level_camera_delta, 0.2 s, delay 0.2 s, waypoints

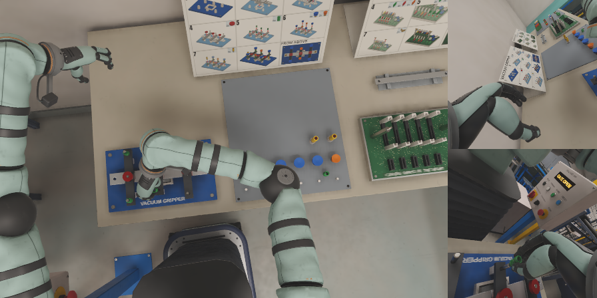R -198 935 48, 0 100 0, -59 1 -80, 5, tips 13 30 104, 20 50 106, 5 46 104. L -300 746 311, 0 100 0, -79 0 -62, 50, tips 13 -8 105, 20 -71 106, 5 -71 106. Base. Camera 1042, 0 99 17, 100 0 0

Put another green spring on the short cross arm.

R502500500500500500495t503509497i498491497m500499500 L500500500500500500500t500500500i500499500m500499500 B500500500
